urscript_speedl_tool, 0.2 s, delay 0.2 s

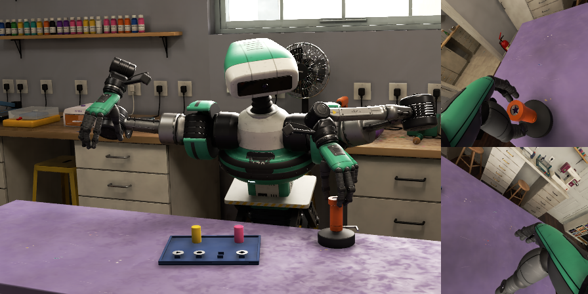R -336 340 1885, 0 100 0, -55 0 -84, 96, tips 15 -12 123, 21 106 124, 4 106 125, -13 107 122, -28 104 102. L 273 463 1644, -2 100 0, -44 -1 90, 49, tips 15 -15 125, 24 -79 126, 6 -79 125, -10 -40 66, -21 -39 59. Base. Camera 1401, -1 19 98, 100 3 0

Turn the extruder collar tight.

speedl(in_tool([0.000, 0.000, 0.000, 0.00, 0.00, 0.00]), a=5) # right
rq_move(0) # right
set_thumb([0.000, 0.000, 0.000]) # right
set_index([0.000, 0.000, 0.000]) # right
set_middle([0.000, 0.000, 0.000]) # right
set_ring([0.000, 0.000, 0.000]) # right
set_little([0.000, 0.000, 0.000]) # right
speedl(in_tool([-0.001, -0.002, 0.002, 0.04, -0.03, -1.91]), a=5) # left
rq_move(124) # left
set_thumb([0.000, 0.000, 0.000]) # left
set_index([0.000, 0.000, 0.000]) # left
set_middle([0.000, 0.000, 0.000]) # left
set_ring([0.000, 0.000, 0.000]) # left
set_little([0.000, 0.000, 0.000]) # left
set_base([0.000, 0.000, 0.00])
